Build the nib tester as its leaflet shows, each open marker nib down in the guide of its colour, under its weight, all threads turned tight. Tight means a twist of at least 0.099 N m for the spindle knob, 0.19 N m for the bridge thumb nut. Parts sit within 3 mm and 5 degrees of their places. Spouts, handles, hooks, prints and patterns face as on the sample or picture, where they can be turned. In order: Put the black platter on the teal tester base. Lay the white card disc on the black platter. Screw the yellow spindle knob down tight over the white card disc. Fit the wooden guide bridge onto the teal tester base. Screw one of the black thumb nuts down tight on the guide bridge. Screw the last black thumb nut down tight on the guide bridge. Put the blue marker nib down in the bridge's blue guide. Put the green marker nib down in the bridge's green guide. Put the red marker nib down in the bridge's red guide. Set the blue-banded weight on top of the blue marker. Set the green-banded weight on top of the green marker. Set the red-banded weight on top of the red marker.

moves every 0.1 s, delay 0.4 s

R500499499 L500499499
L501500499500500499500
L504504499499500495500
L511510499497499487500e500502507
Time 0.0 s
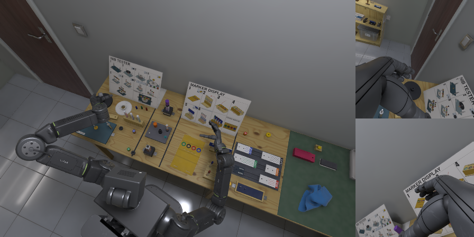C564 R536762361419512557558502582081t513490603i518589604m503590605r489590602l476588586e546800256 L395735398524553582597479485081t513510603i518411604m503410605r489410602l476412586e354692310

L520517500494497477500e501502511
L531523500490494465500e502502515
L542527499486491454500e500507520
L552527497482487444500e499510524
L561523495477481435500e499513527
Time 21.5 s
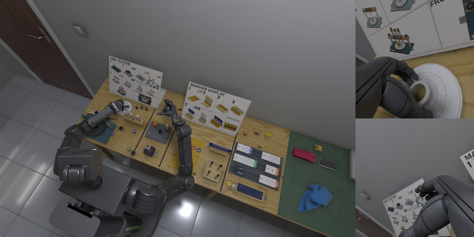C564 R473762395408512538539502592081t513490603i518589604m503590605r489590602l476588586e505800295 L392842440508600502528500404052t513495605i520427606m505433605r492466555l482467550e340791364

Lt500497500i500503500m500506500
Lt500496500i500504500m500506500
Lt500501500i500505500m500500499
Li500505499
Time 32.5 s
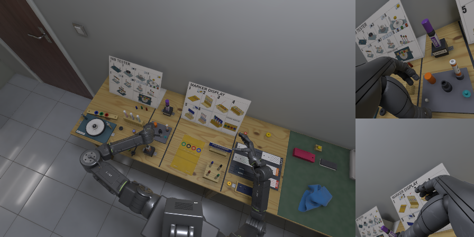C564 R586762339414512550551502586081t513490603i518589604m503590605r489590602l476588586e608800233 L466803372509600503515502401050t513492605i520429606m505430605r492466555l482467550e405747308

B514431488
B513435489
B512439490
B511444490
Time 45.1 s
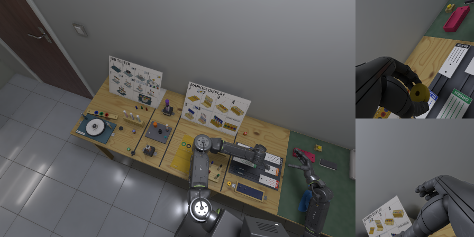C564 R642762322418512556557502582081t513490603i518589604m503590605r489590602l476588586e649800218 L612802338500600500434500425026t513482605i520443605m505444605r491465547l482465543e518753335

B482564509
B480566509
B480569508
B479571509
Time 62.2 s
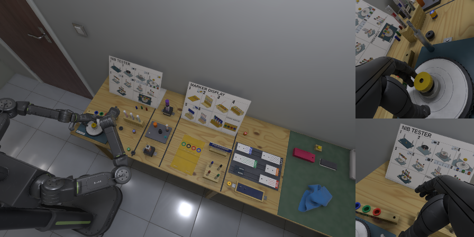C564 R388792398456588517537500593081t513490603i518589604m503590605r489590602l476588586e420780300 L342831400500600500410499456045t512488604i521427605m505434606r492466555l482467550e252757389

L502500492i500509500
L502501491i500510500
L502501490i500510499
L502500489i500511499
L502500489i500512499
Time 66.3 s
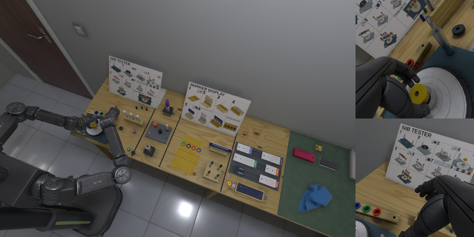C564 R388792398456588517537500593081t513490603i518589604m503590605r489590602l476588586e420780301 L348831398500600500439499421039t512487605i520435605m505435605r492466555l482467550e260765388

Lt500494500i500505500m500505500
hold
Lt500495500i500505500m500505500
Lt500501500i500505500m500505500
Lt500501500i500505500m500505500
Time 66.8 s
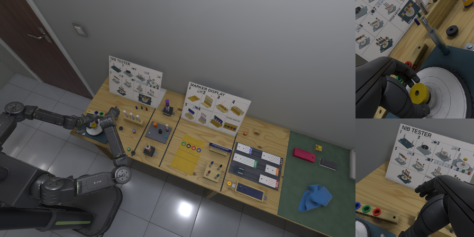C564 R388792398456588517537500593081t513490603i518589604m503590605r489590602l476588586e420780301 L347831398500600499436499423037t513486605i520436605m505436605r492466555l482467550e260765388

Lt501491498i500503499m500503499
Lt502479495i499507498m500507497r500500498l500499498
Lt503469490i499511496m499511495l501500498
L499499499500501500500i498512496m499512495r500500498
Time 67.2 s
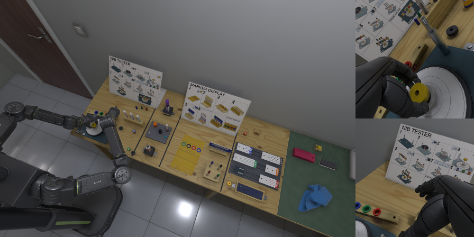C564 R388792398456588517537500593081t513490603i518589604m503590605r489590602l476588586e420780301 L347831398500600500436499423030t513484605i520441606m505441606r492466555l482467550e260765388

L500499500500502500500t502471490i498514496m499514495r500500498l501499498e501495501
L500499500500505500500r500500498l501500498
L499499500500508500500r500500498
L499500500500511500500r500500498l500500498
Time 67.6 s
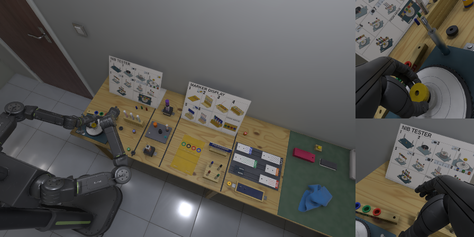C564 R388792398456588517537500593081t513490603i518589604m503590605r489590602l476588586e420780301 L347831398500600499436499423026t513481604i520442605m505442605r492466554l482467548e260765388

L499500500500514499500
L499499500500516499500r500500498l500500498
L499499499500517499500
L500499499500517500500t497471490m501511495r500500498l500499498
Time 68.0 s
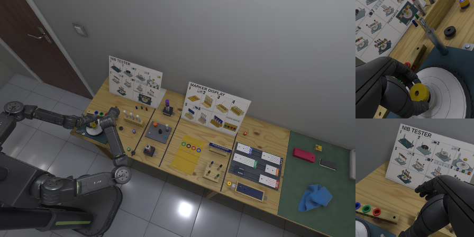C564 R388792398456588517537500593081t513490603i518589604m503590605r489590602l476588586e420780300 L348831398499600499431499427026t514481605i519443605m504443605r492466552l483467546e259763388

L500499499500517500500
L500499499500515500500t494471490r500499498
L500499498500495500500
Lt492471489m500509496l500499500
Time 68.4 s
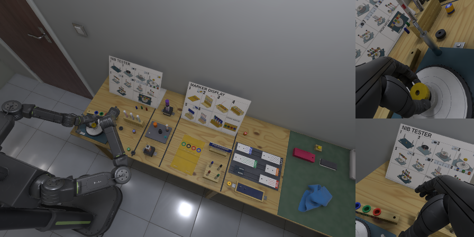C564 R388792398456588517537500593081t513490603i518589604m503590605r489590602l476588586e420780300 L347831398500600499420500441026t518481605i519442605m504444605r492466549l482467544e257761389

hold
hold
Lt493472489m501511496r499499499
L499499499500501499500
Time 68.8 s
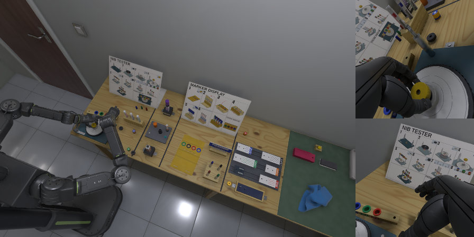C564 R387792398456588517537500593081t513490603i518589604m503590605r489590602l476588586e420780300 L347831398499600499415499447025t518481605i519442605m505444604r492465548l482466543e257761389

L499500497501503499500
L499500497501505499500
L499500497501505500500
L499500497500505500500t492472490
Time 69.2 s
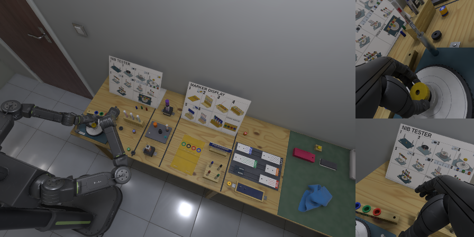C564 R388792398456588517537500593081t513490603i518589604m503590605r489590602l476588586e420780300 L347831398500600499418499443026t515481604i519442605m505443605r491464547l482465543e257761389

L499500497500504500500
L499500497500504500500
hold
Lt491473489i500516495
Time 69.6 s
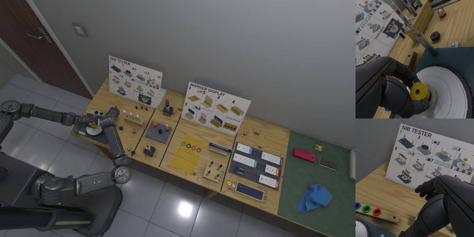C564 R388792398456588517537500593081t513490603i518589604m503590605r489590602l476588586e420780300 L347831398500600500416501446026t516480604i519441605m505443605r491464547l482465543e256761389

hold
hold
L499499499500500500500
hold
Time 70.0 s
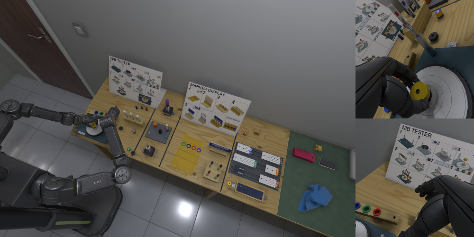C564 R388792398456588517537500593081t513490603i518589604m503590605r489590602l476588586e420780300 L347831398500600501415501448025t514480604i520441605m505443605r491464547l482465543e256761389

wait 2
L500499497500503500500t495484496i499510498m500507498
L500500496500504500500t499497500i500502500m500501500
Lt500501500i500499500m500499500
L500500496499504500500t500501500i500499500m500498500
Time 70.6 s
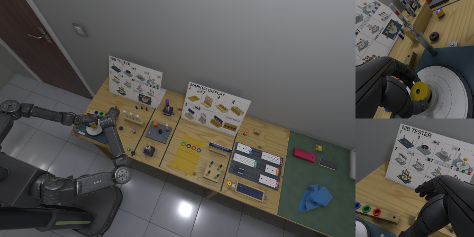C564 R388792398456588517537500593081t513490603i518589604m503590605r489590602l476588586e420780300 L347831398500600501415501447025t513480604i520441605m505443605r491464547l482465543e256761389

Lt499502500i500498500
Lt499502500i500498500m501498500
Lt499506500i500494500m501494500r500500501l500501502
Li500496500m501493500r500501503l500502503
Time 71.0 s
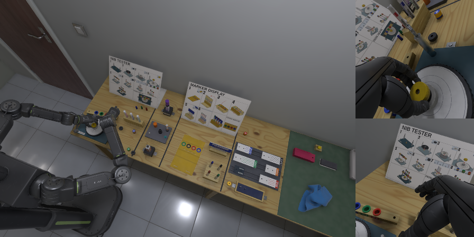C564 R388792398456588517537500593081t513490603i518589604m503590605r489590602l476588586e420780300 L347831398500600500414501450029t514482605i520438606m505441605r491464547l482465543e256761389

Lt499504500i500498500m501494499r501503504l501502505
L499499500t500501500m500498500r500501505l500500503
Ll500500503
Lm499501500r500500503
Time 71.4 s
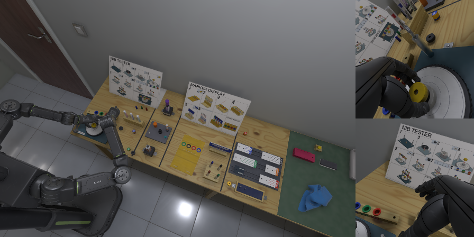C564 R388792398456588517537500593081t513490603i518589604m503590605r489590602l476588586e420780300 L347831397500600500413500451039t513486605i520434606m505435606r491465548l481466544e256760389

L499499500m500501500r500500502
L499499500r500500502l501500501
Lr500500502
hold
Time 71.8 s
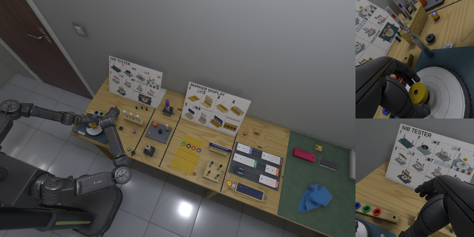C564 R388792398456588517537500593081t513490603i518589604m503590605r489590602l476588586e420780300 L347831397500600500413500451041t513487605i520434606m505434605r492466554l481467549e256760389

hold
R501502499500500499500 L499494500l500501501
R503505498499500497500 L499488500
R507511496498500495500 L499476501500499500500
R510516495497500493500 L500470503500497499500
R512519494497500491500 L502473508499491498500
R513520495497500490500 L504483515498485497500
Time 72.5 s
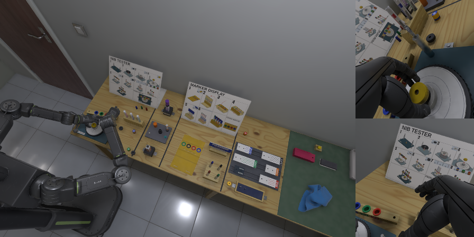C564 R388792398456588517537500593081t513490603i518589604m503590605r489590602l476588586e420780300 L347831398500600500413500451041t513487605i520434606m506434605r492466555l482467550e256759389

R510517495497500492500 L508497525497480496500e509506499
R507512497498500494500 L510507533497478495500e515512498
R504506498 L510512532496477495500e517515497
L508511528496476495500e516515497
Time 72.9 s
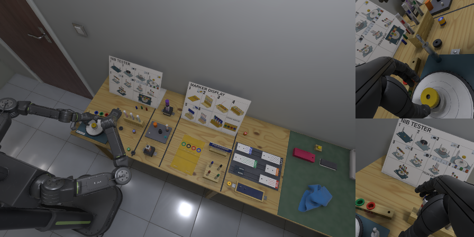C564 R392797396463592514537500593081t513490603i518589604m503590605r489590602l476588586e420780299 L348822400502600499416501446041t513487605i520434606m506434605r492466556l482468550e255756389

R500500499 L507510523497476494500e515516496
L506510522497476494500e516514496
L506511522497476495500
L506512523497477495500
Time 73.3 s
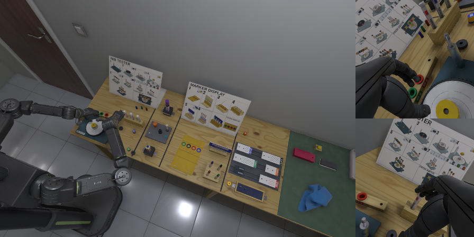C564 R395802396470594512537500593081t513490603i518589604m503590605r489590602l476588586e421780298 L351824410507600496432502427041t513487605i520434606m506434605r492466556l482468550e260760389

L506512521497479496500
L506510519498482496500
L504507514499487497500
L502504510499491498500
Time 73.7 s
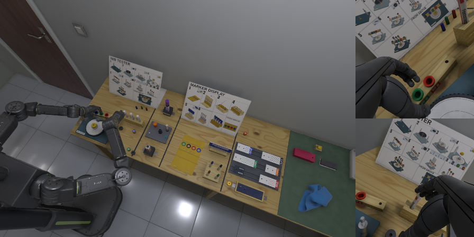C564 R395802396470595512537500593081t513490603i518589604m503590605r489590602l476588586e421780298 L354827417515599494455501411041t513487605i520434606m506434605r492466556l482468550e265765387

L501502505500495499500
hold
L499500500
hold
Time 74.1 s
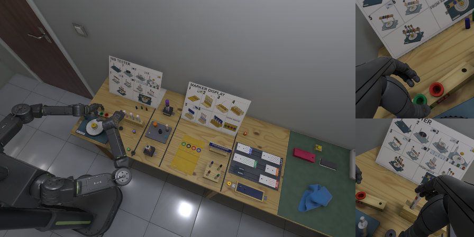C564 R395802396470595512537500593081t513490603i518589604m503590605r489590602l476588586e421780298 L356831424520598495473500404041t513487605i520434606m506434605r492466556l482468550e270768386

hold
hold
hold
L499499498
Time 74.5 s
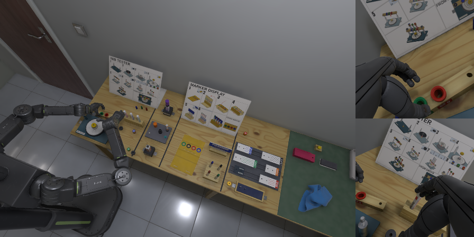C564 R395802396470595512537500593081t513490603i518589604m503590605r489590602l476588586e421780298 L357832425520598495476500403041t513487605i520434606m506434605r492466556l482468550e271768385

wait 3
L501505499
L503511498
L505517497
L506519497500500499500
L505519497
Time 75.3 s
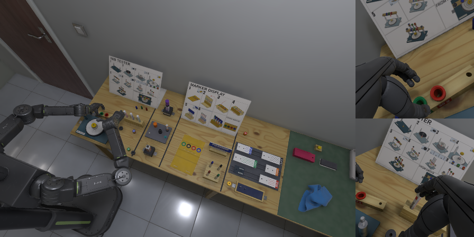C564 R395802396470595512537500593081t513490603i518589604m503590605r489590602l476588586e421780298 L357831425520598495476500403041t513487605i520434606m506434605r492466556l482468550e271768385

L504517498
L503514498
L502511499
L501506499500500500500
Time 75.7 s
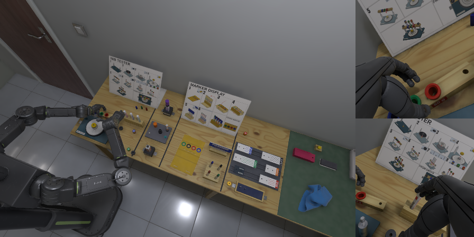C564 R395802396470595512537500593081t513490603i518589604m503590605r489590602l476588586e421780298 L359837424520598495476500403041t513487605i520434606m506434605r492466556l482468550e274772383

hold
hold
hold
Lt500497500i500504500m500503500
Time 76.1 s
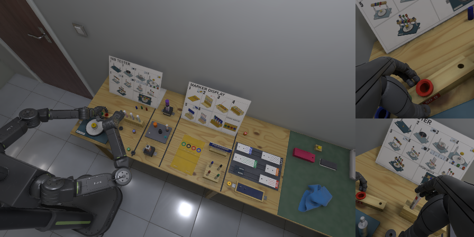C564 R395802396470595512537500593081t513490603i518589604m503590605r489590602l476588586e421780298 L360842424521598495476500403041t513487605i520434606m506434605r492466556l482468550e276775382

Lt500495500i500506500m500505500
Li500506500m500505500
Lt500495500i500507500m500505500
Lt500496500i500507500m500505500
Lt500501500i499502500m500505500
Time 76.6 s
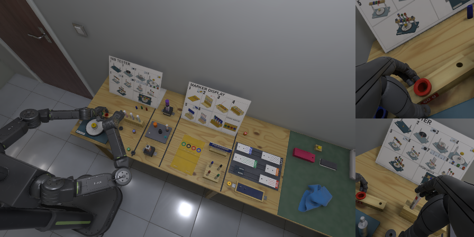C564 R395802396470595512537500593081t513490603i518589604m503590605r489590602l476588586e421780298 L360843424521598495476500403038t513486605i520436606m506435605r492466556l482468550e277775381

Lt500499500i499503499m500501500
Lt501487497i499508498m499504498r500500499l500500499
Lt502474493i499513496m499509496r500500497l501500498
Lt503467489i498516495m499513495
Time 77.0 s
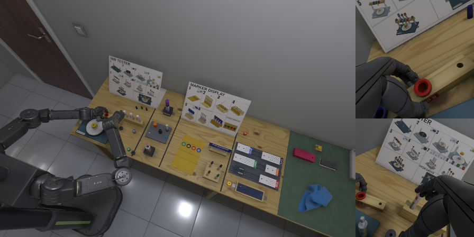C564 R395802396470595512537500593081t513490603i518589604m503590605r489590602l476588586e421780298 L360842424521598495476500403029t513483605i521442606m506441606r492466556l482468550e276775381

Lt503469489i498516495l501499498
Li497517495m500513495r500500498l501500498
Lm500514495r500500498
Li497518494r500500498l500500498
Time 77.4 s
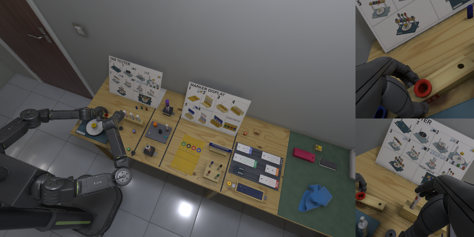C564 R395802396470595512537500593081t513490603i518589604m503590605r489590602l476588586e421780298 L360843424521598495476500403026t512482605i520443606m505442605r492466553l482467548e277775381

hold
Lr500500498l500500498
hold
R499500498 L498497499
R501503495499499498500 L498493499r500499498l500499499e500494503
R504507490499497496500 L499485499
R507513484498495494500 L499476499
R511518477498493492500 L499466497
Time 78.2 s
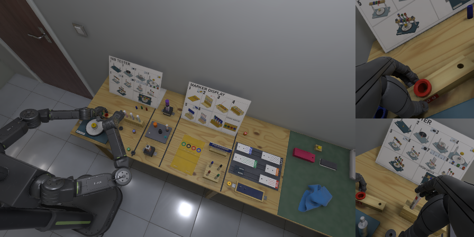C564 R395802396470595512537500593081t513490603i518589604m503590605r489590602l476588586e421780298 L360842424521598495476500403026t513481605i519443606m506442605r492467550l482467545e276775382

R514524471498491490500 L497459495500501500500m499514494r500499499l500499499
R516526469497491489500 L497452491500502500500e488475511
R515525471497491489500 L496447486500503500500
R512520477498493491500 L494446479500504500500
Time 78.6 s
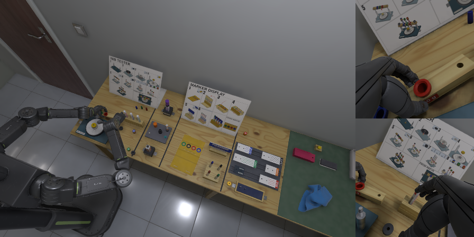C564 R397806391475596509532500595081t513490603i518589604m503590605r489590602l476588586e422779294 L360836423521598495476500403026t513481605i519443606m506442605r492466548l482466544e275771384

R508514484498495494500 L492451470499506500500
R504508490499497496500 L491464464499507500500r499499499
L491479462499508500500e486488504
L492491467500507500500e490495502
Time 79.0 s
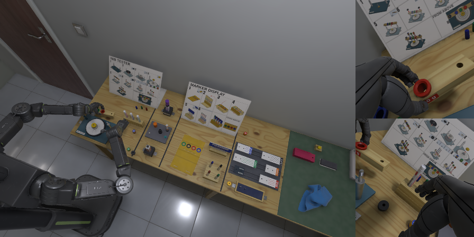C564 R403814382486599504522499597081t513490603i518589604m503590605r489590602l476588586e425777284 L359820420521598495474501403026t513481605i519443606m505442605r492465547l482465543e269763387

L494497475500505501500
L496500484
R499499499 L498500492499502500500
hold
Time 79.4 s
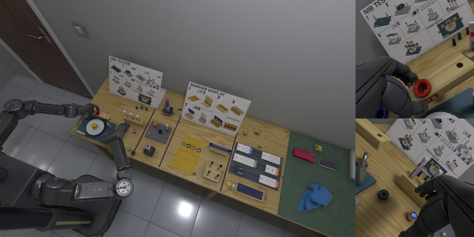C564 R404817379489599503520499598081t513490603i518589604m503590605r489590602l476588586e425777282 L357810408521598493466501406026t513481605i519443606m505442605r491464547l482465543e264758389

hold
L499499499500500500500
hold
hold
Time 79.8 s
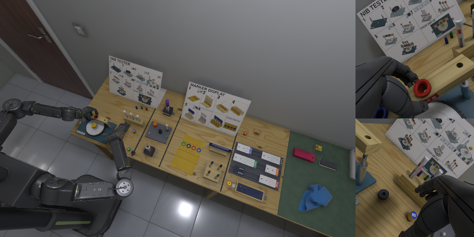C564 R405817379489599503520499598081t513490603i518589604m503590605r489590602l476588586e426777282 L356810404520598492463500407026t513481605i519443606m505442605r491464547l482465543e262758389

hold
L499501500501500501500
L500503500
L500505500502499502500
L500505499502499502500
L500505499
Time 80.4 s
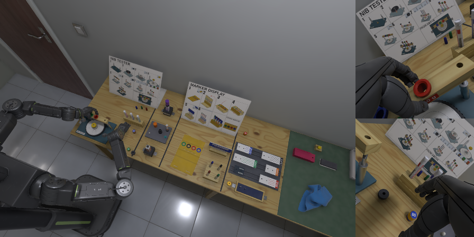C564 R405817379489599503520499598081t513490603i518589604m503590605r489590602l476588586e426777282 L356810404520598492463500407026t513481605i519443606m505442605r491464547l482465543e263758389

L499506499
L499506499
L499506499
L499506499
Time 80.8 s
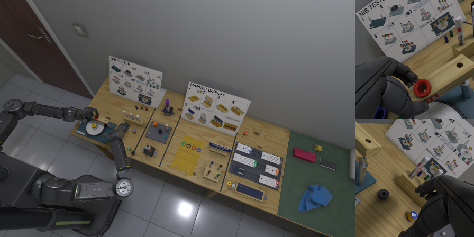C564 R405817379489599503520499598081t513490603i518589604m503590605r489590602l476588586e426777282 L356812404518598494464501407026t513481605i519443606m505442605r491464547l482465543e264759389

L499506499
L498506500
L498506500
L498506500t502470489i499517494
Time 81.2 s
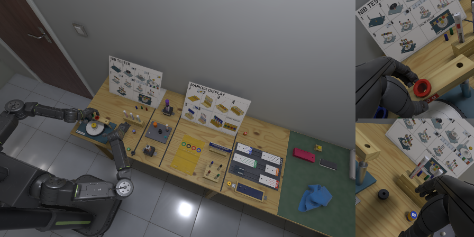C564 R404817379489599503520499598081t513490603i518589604m503590605r489590602l476588586e426777282 L357814404518598494464501407026t513481605i519443606m505442605r491464547l482465543e265760388

L499506499
L499506499
L499506499
L499506499
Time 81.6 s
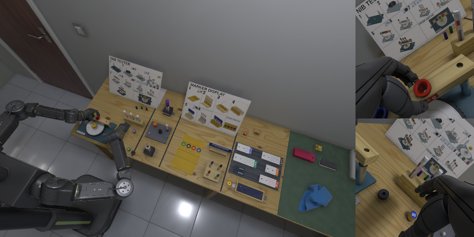C564 R405817379489599503520499598081t513490603i518589604m503590605r489590602l476588586e426777282 L356817404517598494464501407026t513481605i519443606m505442605r491464547l482465543e265762388

L499506499
L499506499
L499505500
hold
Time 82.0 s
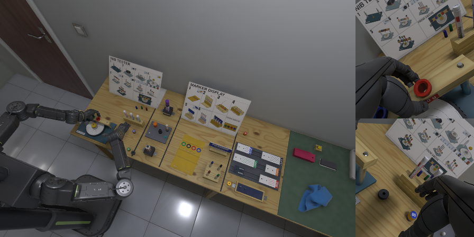C564 R405817379489599503520499598081t513490603i518589604m503590605r489590602l476588586e426777282 L356819404517598494464501407026t513481605i521443606m505443605r491464547l482465543e265763388

hold
hold
hold
Lt501484496i499508498m500507498
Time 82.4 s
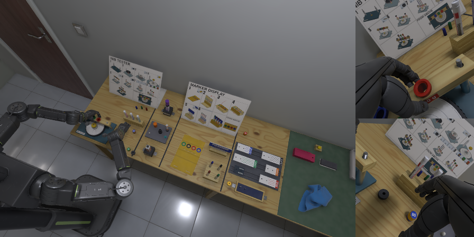C564 R404817379489599503520499598081t513490603i518589604m503590605r489590602l476588586e426777282 L357821404518598494464501407026t513481605i521443606m505443605r491464547l482465543e265764387

L498498500t500499500i500500501m500501500
L498494500t500501500i500499500m500499500e500495501
L497489500t500501500i500498500m500498500e499492502
L496479500t500501499i500498499m500498499e497485504
L495470500t500502500i500497500m500497500
L495463500t500506500i500493500m500493500r500500502l500500501
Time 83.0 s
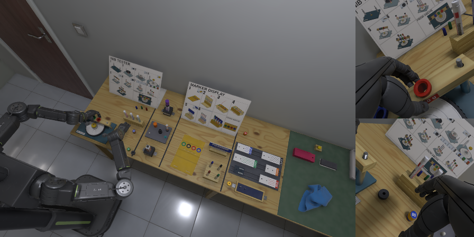C564 R404817379489599503520499598081t513490603i518589604m503590605r489590602l476588586e426777282 L356821404517598494464501407029t513483605i521442606m505442606r491464547l482465543e265764388

L496462500t500504500i499494500m500495500r500501503l500502505
L497469499t500502500r500502506l500501504
L499478499m500499500r500501503l500501502
L499488499t500499500l501501502
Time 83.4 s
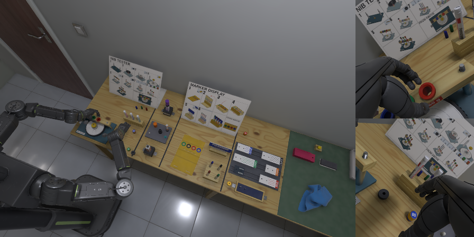C564 R404817379489599503520499598081t513490603i518589604m503590605r489590602l476588586e426777282 L356814405518598495464501407033t513485604i521439606m505439605r491464547l482465543e263759389

Lr500500502l501501502
hold
hold
Lr500500502l500500501
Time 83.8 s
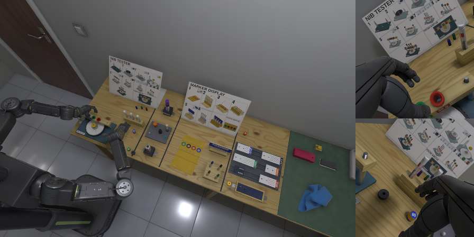C564 R404817379489599503520499598081t513490603i518589604m503590605r489590602l476588586e426777282 L355805405518598494464501407041t513488605i520434606m505435605r491466552l481467547e263755390

Ll500500501
R498499499500501501500
R495499500500502504500 Lr500500501
R489498500500504510500
R481496500500507518500e499501500
R472493499500511527500e500499499
